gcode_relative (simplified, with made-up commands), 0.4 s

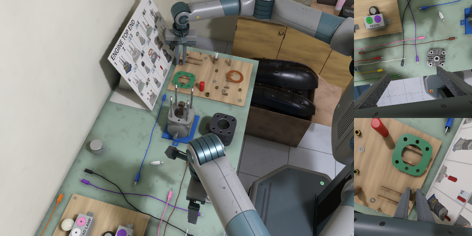R 754 -295 855, 0 -1 -100, 97 25 -1, 16. L 506 377 1031, 0 0 -100, 0 -100 0, 128. Base. Camera 466 737 1924, 16 -55 -82, -96 -29 0

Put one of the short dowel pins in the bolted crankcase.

T1 G91 G1 X0.1 Y-1.0 Z-0.9
T2 G91 G1 X-0.2 Y-0.2 Z0.3
